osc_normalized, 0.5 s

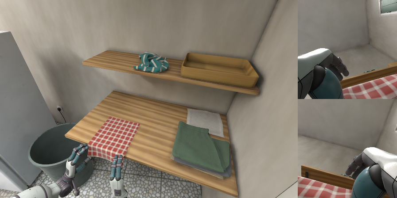R 615 -103 765, 91 34 23, -22 -8 97, 77, tips 21 8 153, 30 106 154, 6 106 154. L 616 102 753, 90 -36 24, 23 -8 -97, 78, tips 22 -8 153, 30 -107 155, 6 -105 155. Base. Camera 246 -393 1504, 78 26 -57, 33 -94 2

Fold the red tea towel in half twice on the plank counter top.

[-0.025, 0.000, 0.000, 0.007, -0.006, 0.000, -0.10, 0.000, 0.027, 0.000, 0.000, -0.022, 0.000, 0.000, -0.024, 0.000, -0.032, -0.004, 0.000, 0.000, 0.000, 0.000, -0.09, 0.000, -0.042, -0.001, 0.000, 0.034, 0.000, 0.001, 0.023, 0.000, 0.000, 0.000, 0.000]
